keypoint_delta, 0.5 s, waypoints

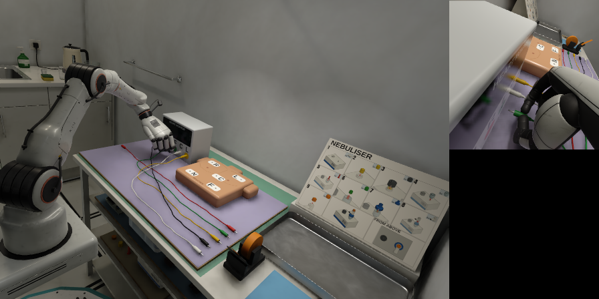R -202 578 1207, 23 96 18, 72 -5 -69, 0, tips 25 53 155, 27 78 157, 9 64 91, -14 60 81, -31 59 73. Base. Camera 1424, 7 39 92, 99 -16 0

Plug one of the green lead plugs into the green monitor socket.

R512500513501499501501499501t501507497i501492496m500501499r499501498l500501499
